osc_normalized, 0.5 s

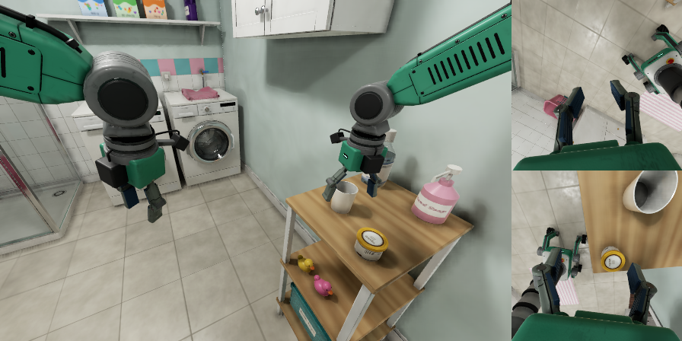R 486 -291 253, 1 0 -100, 0 -100 0, 98. L 448 153 302, 12 19 -97, -53 -82 -23, 45. Base. Head -8 31. Camera 132 -14 559, 85 -12 -52, -14 -99 0

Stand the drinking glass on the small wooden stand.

[-0.099, 0.057, 0.033, 0.000, 0.000, 0.000, -0.69, -0.001, 0.003, 0.000, 0.000, 0.000, 0.000, 0.22, 0.000, 0.000, 0.000, 0.000, 0.000]
